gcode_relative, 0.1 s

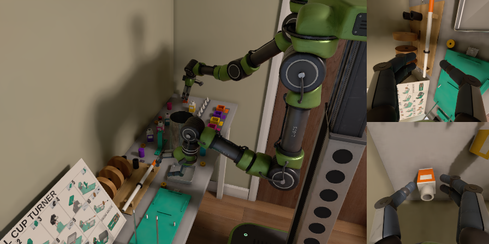R 660 -577 845, 20 5 -98, -14 99 3, 48, tips 0 -33 145, 12 32 147, -12 32 147. L 506 201 929, 71 0 -71, -71 0 -71, 47, tips 0 33 145, 12 -31 147, -12 -31 147. Base. Camera 157 1104 1751, 25 -81 -53, -95 -30 2

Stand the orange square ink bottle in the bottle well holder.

T1 G91 G1 X0.0 Y0.0 Z0.0 A0.0 B0.0 C0.0 S46.7
T1 M100 (thumb) 0.0 2.3 -0.5
T1 M100 (index) 0.0 -2.5 0.3
T1 M100 (middle) 0.0 -2.5 0.3
T2 G91 G1 X0.0 Y0.0 Z0.0 A0.0 B0.0 C0.0 S47.4
